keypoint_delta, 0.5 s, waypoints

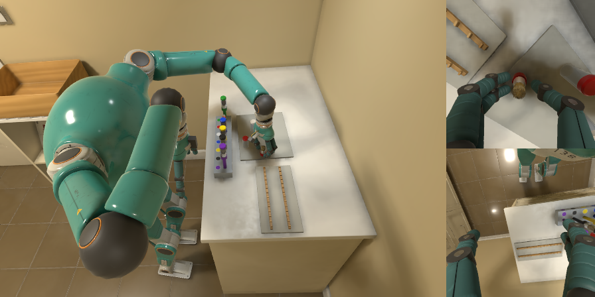R -147 592 450, 0 100 0, 10 0 100, 126, tips 0 -75 146, 12 74 147, -12 74 147. L 101 835 722, 0 100 0, -66 0 75, 31, tips 0 24 146, 12 -24 147, -12 -24 147. Base. Camera 1670, -6 75 66, 100 7 0

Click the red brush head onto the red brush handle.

R500500500501501500501500500 L499501501523500477482500523t500488500i500512500m500510500 B500500500
